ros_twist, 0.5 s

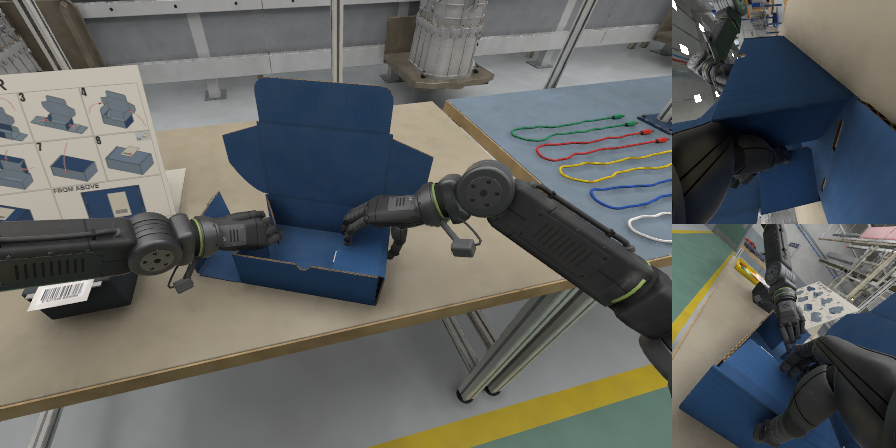R 484 -53 73, 7 29 -95, 21 93 30, 62, tips 13 -1 104, 17 73 105, 3 73 105, -10 73 102, -23 74 91. L 547 130 39, 78 -21 -58, 15 98 -16, 0, tips 15 -51 101, 13 -60 105, 5 -39 54, -9 -36 47, -18 -35 42. Base. Head 0 45. Camera 133 -1 473, 71 0 -71, 0 -100 0

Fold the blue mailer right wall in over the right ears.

right_twist: {linear: {x: 0.000, y: -0.012, z: -0.026}, angular: {x: -0.25, y: 0.06, z: 0.02}}
right_gripper: {position: 0.048}
right_thumb: {thumb_x: 0.000, thumb_y: 0.021, thumb_z: 0.002}
right_index: {index_x: 0.000, index_y: -0.012, index_z: 0.000}
right_middle: {middle_x: 0.000, middle_y: -0.006, middle_z: 0.000}
right_ring: {ring_x: 0.000, ring_y: -0.015, ring_z: 0.000}
right_little: {little_x: 0.000, little_y: -0.014, little_z: 0.000}
left_twist: {linear: {x: 0.000, y: 0.001, z: 0.000}, angular: {x: 0.00, y: 0.00, z: 0.00}}
left_gripper: {position: 0.000}
left_thumb: {thumb_x: -0.002, thumb_y: -0.002, thumb_z: -0.001}
left_index: {index_x: 0.000, index_y: 0.000, index_z: 0.000}
left_middle: {middle_x: 0.000, middle_y: 0.000, middle_z: 0.000}
left_ring: {ring_x: 0.000, ring_y: 0.000, ring_z: 0.000}
left_little: {little_x: 0.000, little_y: 0.000, little_z: 0.000}
cmd_vel: {linear: {x: 0.000, y: 0.000}, angular: {z: 0.000}}
head: {pan: 0.00, tilt: 0.00}
